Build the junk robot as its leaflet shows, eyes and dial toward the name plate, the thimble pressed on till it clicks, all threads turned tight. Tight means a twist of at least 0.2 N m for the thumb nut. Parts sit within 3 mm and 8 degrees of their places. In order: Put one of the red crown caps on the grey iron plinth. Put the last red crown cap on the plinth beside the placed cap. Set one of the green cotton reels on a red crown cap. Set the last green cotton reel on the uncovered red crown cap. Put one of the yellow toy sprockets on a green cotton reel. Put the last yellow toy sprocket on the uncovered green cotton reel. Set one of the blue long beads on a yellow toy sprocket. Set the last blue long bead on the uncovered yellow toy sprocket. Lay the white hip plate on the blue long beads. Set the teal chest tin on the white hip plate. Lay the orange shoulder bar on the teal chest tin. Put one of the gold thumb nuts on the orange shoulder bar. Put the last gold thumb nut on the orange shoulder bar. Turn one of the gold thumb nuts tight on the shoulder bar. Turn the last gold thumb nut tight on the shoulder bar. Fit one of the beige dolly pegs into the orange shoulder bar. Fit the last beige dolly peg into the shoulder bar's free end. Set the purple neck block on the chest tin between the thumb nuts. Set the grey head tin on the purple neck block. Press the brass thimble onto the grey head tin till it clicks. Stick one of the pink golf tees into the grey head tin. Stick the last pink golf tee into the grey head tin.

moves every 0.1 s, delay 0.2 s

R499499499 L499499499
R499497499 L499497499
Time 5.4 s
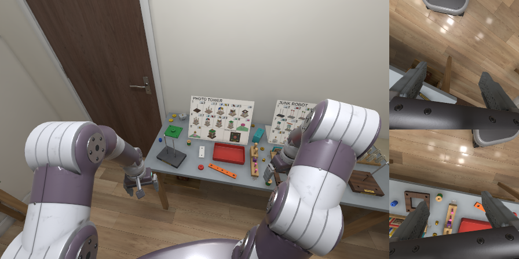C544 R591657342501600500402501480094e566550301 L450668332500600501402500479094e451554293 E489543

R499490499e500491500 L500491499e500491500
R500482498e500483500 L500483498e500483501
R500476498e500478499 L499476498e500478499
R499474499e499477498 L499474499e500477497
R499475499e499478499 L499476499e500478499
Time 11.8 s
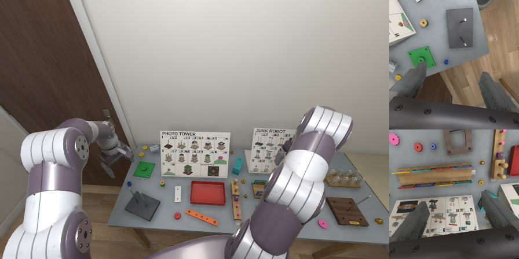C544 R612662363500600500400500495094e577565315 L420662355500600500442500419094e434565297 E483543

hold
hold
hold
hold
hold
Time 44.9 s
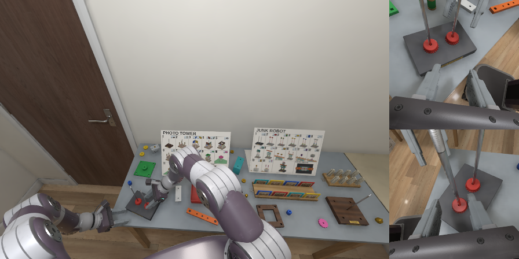C544 R442715340433571477468500595048e497614330 L418719324560570538554499416048e401614286 E483543

R556495489499504500500
R555497488499503500500
R555498489499503500500e537494514 Le501500500
R555498489500503500500
R555498489500503500500
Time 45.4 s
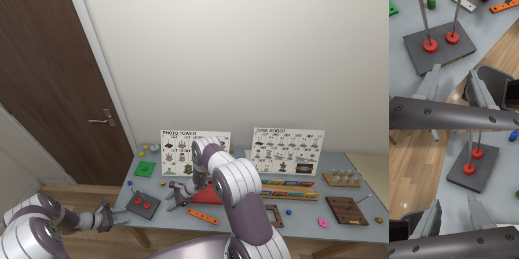C544 R471713335431570485478500597048e514604333 L417720324560570538554499416048e400614286 E483543

R555499488499504500500
R555498489499504500500
R555498489500503499500
R555498489500503499500
R555499489500503500500
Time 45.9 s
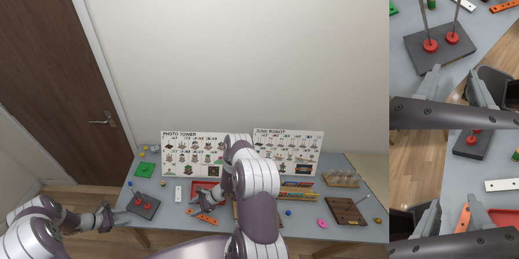C544 R501713330430570490485500599048e539604337 L417721324560571538554500416048e400616286 E483543

R554499489499503500500
R554498490499503500500
R555498490500503499500
R555499490500503499500
R555499490500503500500
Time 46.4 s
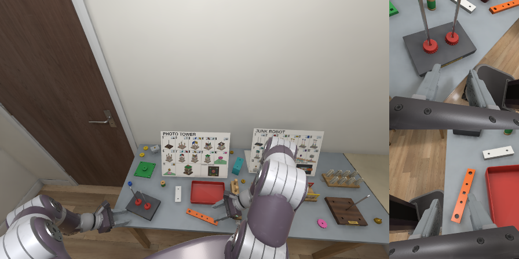C544 R531712325429570494492500600048e570603331 L417721324560571538554499416048e400616286 E483543

R555499490499503500500
R555500490499504499500
R555501490500504499500
R555503491500505499500
R554509491499508500500
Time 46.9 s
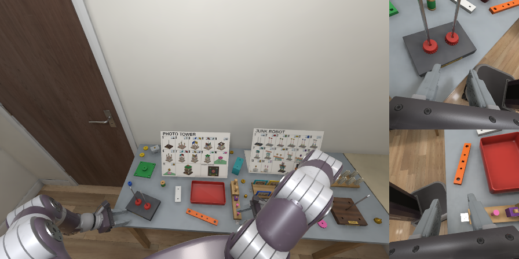C544 R560712321429570500499499600048e594603317 L417721325560571538554500416048e400616286 E483543

R551515492499511500500
R537520494500512499500
R521521497500512499500
R508513499500508499500
R502504499
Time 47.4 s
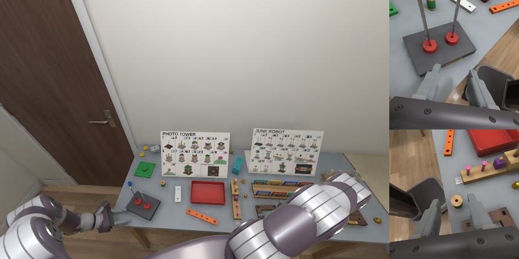C544 R584719317430570512517500599048e607611303 L417721325560571538554500416048e399616286 E483543

hold
hold
R495505500
R489511501
R484515501
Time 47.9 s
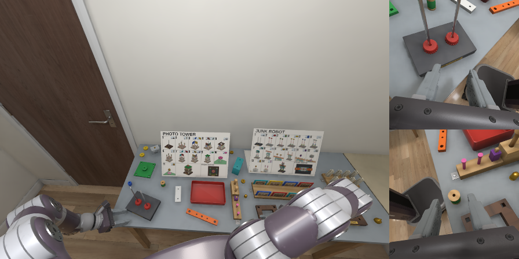C544 R586721317431571516522500598048e609615300 L417721325560571538554500416048e400616286 E483543

R482518501
R485519501
R489517500
R494513500500500499500
R497508500
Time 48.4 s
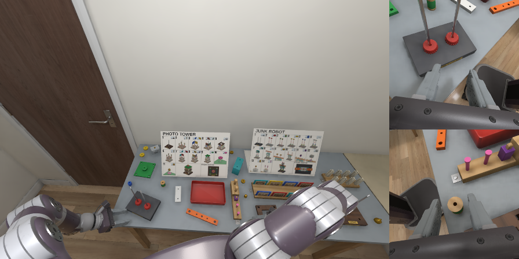C544 R578731318431570515521500598048e606622303 L417721325560571538554500416048e400616286 E483543

R499504499
hold
hold
hold
R500499499500500500472
hold
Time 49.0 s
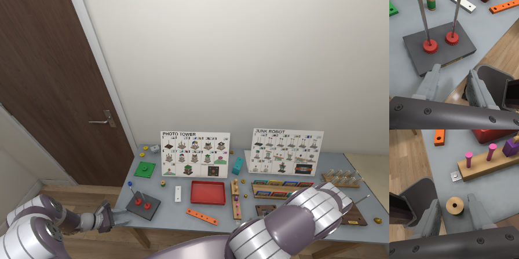C544 R577734318431571515521500598048e605626303 L417721325560571538554500416048e400616286 E483543

hold
hold
hold
R500499500500500500491
hold
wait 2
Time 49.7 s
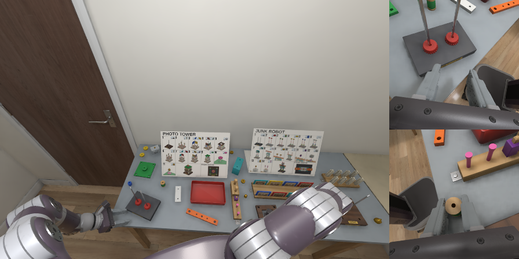C544 R577734319431571515521500598026e605626303 L417721325560571538554500416048e400616286 E483543

hold
hold
R499499499
hold
R499499499
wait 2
R497492499
R492485499
R475480501
R458479502
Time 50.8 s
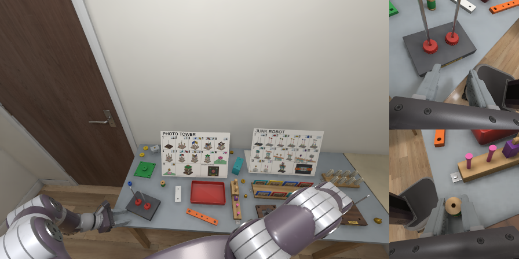C544 R576733319431571515522500598026e605625304 L417721325560571538554500416048e399616286 E483543

R449479503
R447479503
R447479502
R448479502500500501500
R448480502
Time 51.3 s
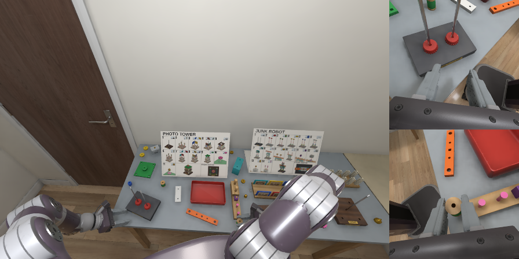C544 R555723320432571515521500598026e596613312 L417721325560571538554500416048e400616286 E483543

R447480502
R447480502
R448479503
R449480503
R449480503501500500500
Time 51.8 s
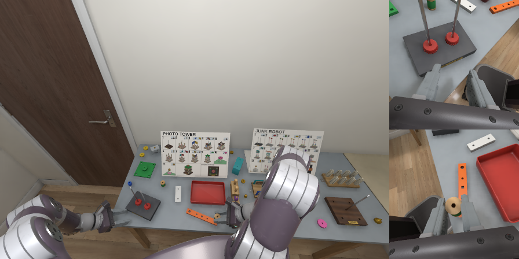C544 R527712322431571515521500598026e573604324 L417721325560571538554500416048e400616286 E483543

R449480504
R448480504
R448480504
R449480504e443479479
R449480505e452479469
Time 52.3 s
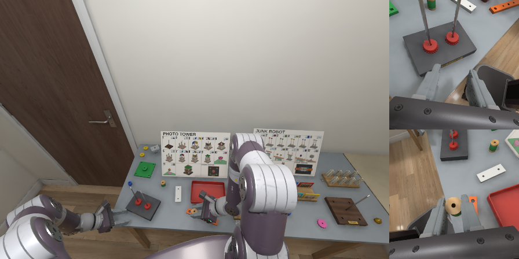C544 R498702324432572515521500598026e538593327 L417721325560571538554500416048e400616286 E483543

R448480505e459480469
R448480504500500501500e465482473
R447479505
R447480505
R447479505
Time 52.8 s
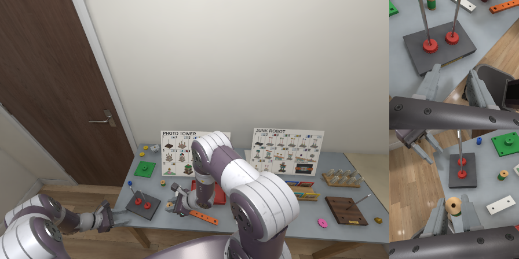C544 R470691326431571515521500598026e513581313 L417720325560571538554500416048e400615286 E483543

R448479504
R450480504
R459484503
R471487502501500500500
R485492501
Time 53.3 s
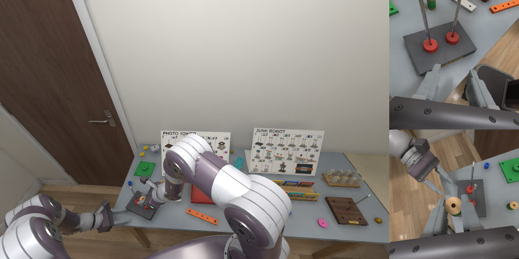C544 R442680328431571515521500598026e500575304 L417720325560571538554499416048e400615286 E483543

hold
R501499500500500501500
R501499500
R501499500
R502499504
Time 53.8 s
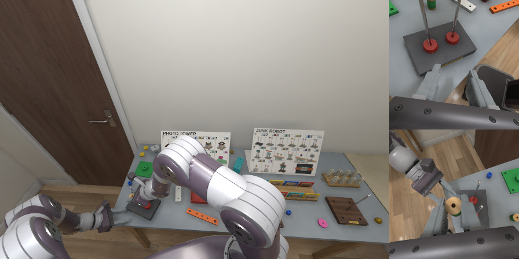C544 R433677329431571515521500598026e498574302 L418720325560571538554500416048e401615286 E483543

R503500509
R504500514
R505500516
R505500518
R505501517
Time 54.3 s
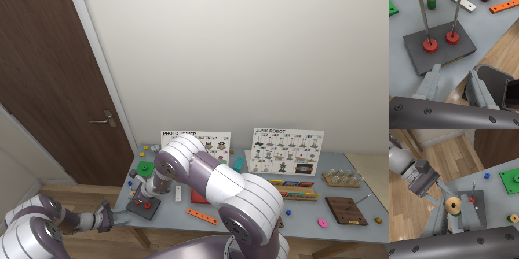C544 R434677333431571515521500598026e498575305 L418720325560571538554499416048e401615286 E483543

R504503513
R504505509
R503505505
R502504502
hold
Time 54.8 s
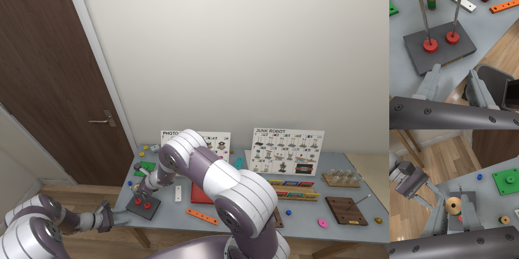C544 R436679341431571515521500598026e499577310 L418720325560571538554499416048e400615286 E483543

hold
hold
R501499499
hold
R502499499
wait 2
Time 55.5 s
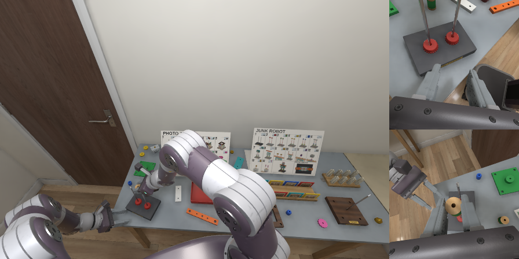C544 R436680342431571515521500598026e499578311 L418720325560571538554499416048e400615286 E483543

hold
R502499500
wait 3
R501502500
R501505500
R501505500
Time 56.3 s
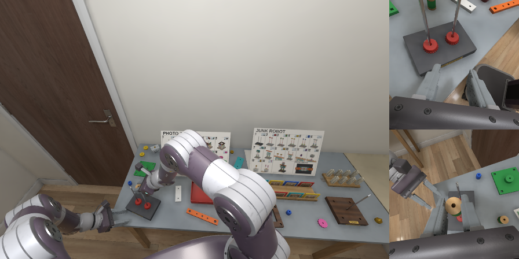C544 R436680342431571515521500598026e499578311 L418720325560571538554499416048e400615286 E483543

R501504500
R501502499
hold
hold
hold
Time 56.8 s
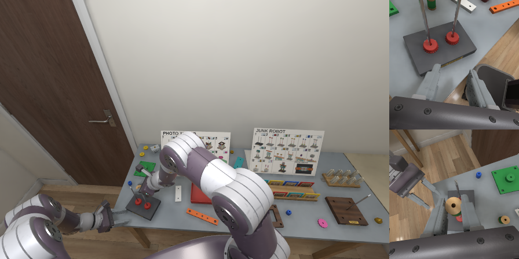C544 R436683342431571515521500598026e498581312 L418720324560571538554499416048e401615286 E483543

R501502500
R500505500
R500506499
R500504499
R501502499
R502502499
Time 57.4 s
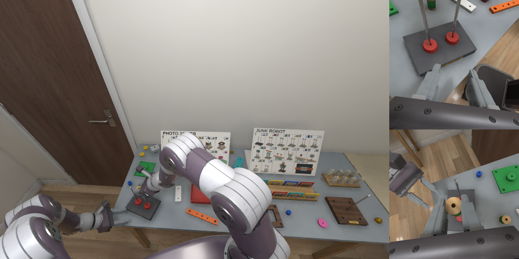C544 R436685342431571515521500598026e497582312 L417720325560571538554500416048e400615286 E483543

R504502499
hold
R502501499
R500501499
R500501499
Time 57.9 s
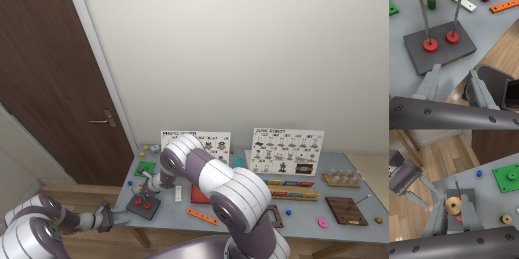C544 R437686342431571515521500598026e498583312 L418720325560571538554499416048e401615286 E483543

hold
hold
hold
R501508500
R501519500
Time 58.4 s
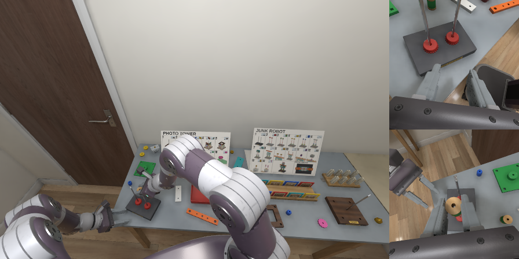C544 R436687342431571515521500598026e497584312 L418720325560571538554499416048e401615286 E483543

R501529499
R501534499
R502537499
R502537499
R502537499
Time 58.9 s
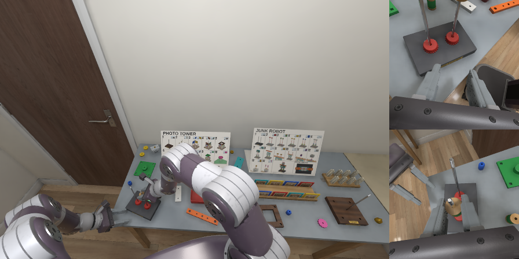C544 R436701342431571515521500598026e495594315 L417720325560571538554500416048e400615286 E483543

R502536499
R502531499
R502524499
R502515499
R502507499
